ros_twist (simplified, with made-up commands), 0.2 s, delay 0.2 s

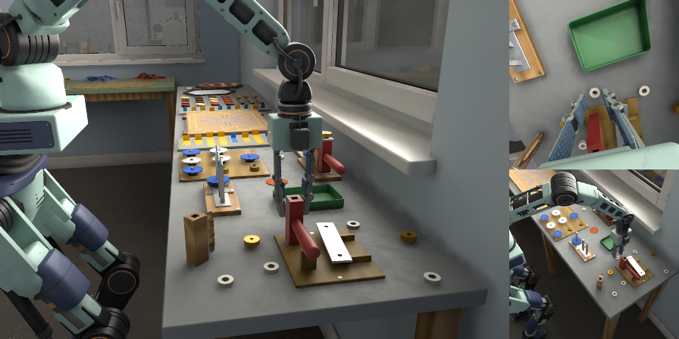R 564 -245 42, 0 0 -100, 100 0 0, 36. Base. Camera 366 -1000 384, 15 93 -33, 99 -16 -1

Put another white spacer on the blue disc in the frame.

twist: {linear: {x: -0.002, y: -0.001, z: -0.028}, angular: {x: 0.00, y: -0.04, z: 0.00}}
gripper: {position: 0.036}
cmd_vel: {linear: {x: 0.000, y: 0.000}, angular: {z: 0.00}}
